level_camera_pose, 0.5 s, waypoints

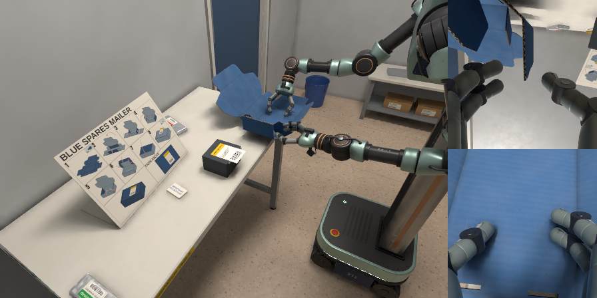R 227 727 1135, -34 74 -58, -91 -10 40, 60, tips 0 -39 145, 12 37 147, -12 37 147. L 197 641 857, -72 16 68, -68 6 -73, 40, tips 0 29 145, 12 -28 146, -12 -28 147. Base. Camera 750, -4 64 76, 100 6 0
R557682534466574442409490540060t500500500i500500500m500500500 L549660464428516568432506427040t500500500i500500500m500500500 B500500500

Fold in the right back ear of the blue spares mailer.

R557684534466575443409489540061t500499501m500501500 L547657463425515564437511423040t500499500
